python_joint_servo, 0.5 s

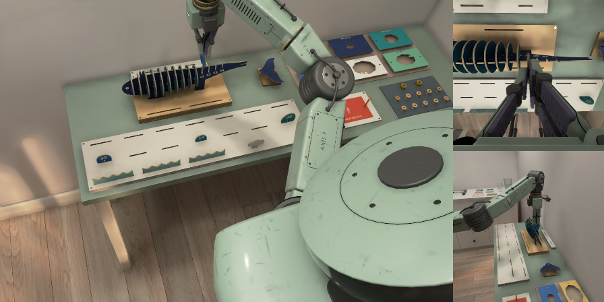R joints 37 105 -77 72 100 -107 -142, 813 -2 175, 0 -1 -100, -1 -100 1, 2. Torso joints 556. Base. Camera 48 266 971, 47 -24 -85, -31 -94 9
arm.servo_j([0.653, 1.829, -1.335, 1.261, 1.742, -1.873, -2.472])
arm.gripper.move(0.002)
torso.move(0.556)
base.move(0.000, 0.000, 0.000)

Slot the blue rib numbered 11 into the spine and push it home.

arm.servo_j([0.665, 1.803, -1.340, 1.294, 1.726, -1.857, -2.457])
arm.gripper.move(0.000)
